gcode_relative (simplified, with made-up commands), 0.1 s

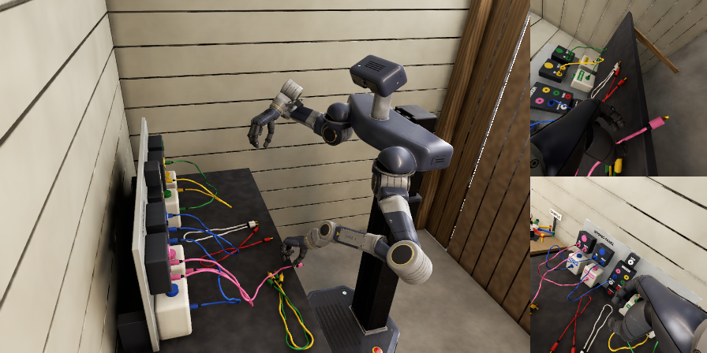R 425 -140 406, 17 22 -96, 95 23 22, 24, tips 15 27 124, 24 66 126, 6 66 125, -10 40 66, -21 39 60. L 371 122 45, 32 7 -94, -43 90 -8, 23, tips 15 -28 124, 23 -66 126, 6 -66 125, -10 -40 66, -21 -39 59. Base. Camera 739 1098 1014, -22 -83 -51, -97 25 2

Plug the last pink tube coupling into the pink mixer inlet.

T1 G91 G1 X0.0 Y0.0 Z0.0 A0.0 B0.0 C0.0 S24.0
T2 G91 G1 X-0.8 Y-0.5 Z0.2
